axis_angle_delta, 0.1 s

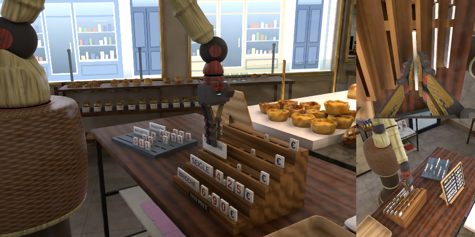R 515 -327 157, 1 0 -100, -99 13 -1, 5. Base. Camera -116 -1021 473, 56 79 -25, 81 -58 -2

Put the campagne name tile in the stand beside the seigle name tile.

position: 0.0 -0.1 -0.4; rotation: -0.20 0.98 0.00 0.7; gripper: 0.0
base: 0.0 0.0 0.0
